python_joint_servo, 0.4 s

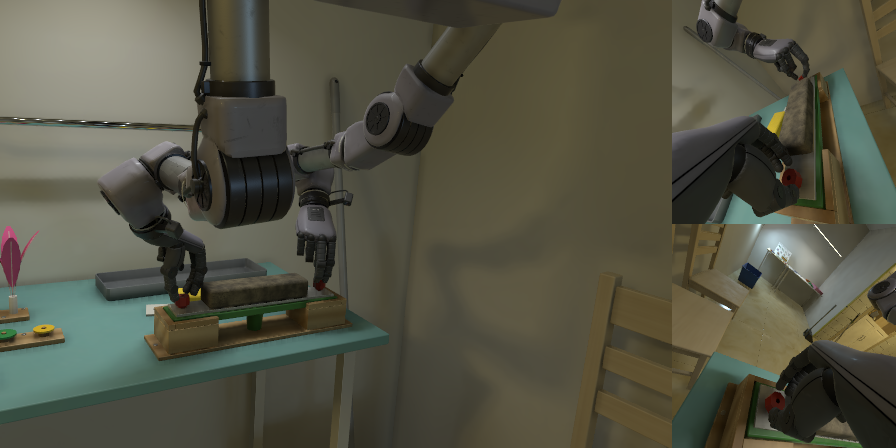R joints 30 -10 47 12 -112 -151, 416 -141 104, -4 6 -100, -93 35 6, 24, tips 15 27 123, 22 65 125, 5 67 125, -12 42 56, -28 40 50. L joints -4 -6 95 29 -70 -67, 414 139 102, 8 -2 -100, -51 86 -6, 24, tips 15 -27 124, 22 -66 126, 5 -67 126, -12 -43 56, -28 -40 51. Torso joints 631. Base. Camera -504 426 431, 82 -53 -20, -53 -84 7
right.servo_j([0.517, -0.183, 0.814, 0.207, -1.949, -2.639])
right.gripper.move(0.024)
right.move_thumb(0.015, 0.027, 0.123)
right.move_index(0.022, 0.065, 0.125)
right.move_middle(0.005, 0.067, 0.125)
right.move_ring(-0.012, 0.042, 0.056)
right.move_little(-0.028, 0.040, 0.050)
left.servo_j([-0.064, -0.098, 1.661, 0.513, -1.218, -1.164])
left.gripper.move(0.024)
left.move_thumb(0.015, -0.027, 0.124)
left.move_index(0.022, -0.066, 0.126)
left.move_middle(0.005, -0.067, 0.126)
left.move_ring(-0.012, -0.043, 0.056)
left.move_little(-0.028, -0.040, 0.051)
torso.move(0.631)
base.move(0.000, 0.000, 0.000)

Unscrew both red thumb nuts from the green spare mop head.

right.servo_j([0.211, -0.044, 1.366, 0.655, -1.717, -1.819])
right.gripper.move(0.032)
right.move_thumb(0.015, 0.023, 0.124)
right.move_index(0.023, 0.070, 0.125)
right.move_middle(0.005, 0.070, 0.125)
right.move_ring(-0.012, 0.040, 0.065)
right.move_little(-0.027, 0.038, 0.059)
left.servo_j([0.249, -0.055, 1.309, 0.635, -1.756, -1.888])
left.gripper.move(0.033)
left.move_thumb(0.015, -0.022, 0.124)
left.move_index(0.023, -0.071, 0.126)
left.move_middle(0.005, -0.071, 0.126)
left.move_ring(-0.012, -0.041, 0.065)
left.move_little(-0.027, -0.038, 0.059)
